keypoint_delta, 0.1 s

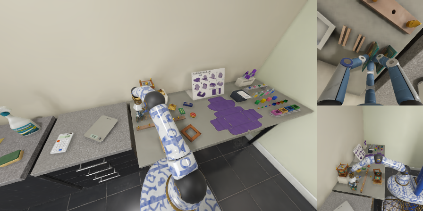R -160 715 608, 0 100 0, -96 0 -27, 6, tips 0 -11 147, 9 6 147, -10 6 147. Base. Camera 760, 0 70 71, 100 0 0

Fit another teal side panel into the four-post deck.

R500502500495499499504499501t500498500i501500500m505497500
